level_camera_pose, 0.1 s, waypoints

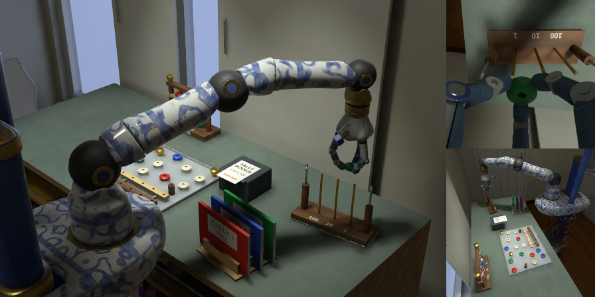R 318 815 1372, 0 100 1, -40 -1 92, 27, tips 0 -19 146, 18 11 146, -21 12 146. Base. Camera 1029, -1 49 87, 100 1 0
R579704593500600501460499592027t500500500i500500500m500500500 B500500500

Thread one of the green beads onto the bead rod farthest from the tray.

R579704593500600501460499592012t500508496i488496495m515493493 B511478501
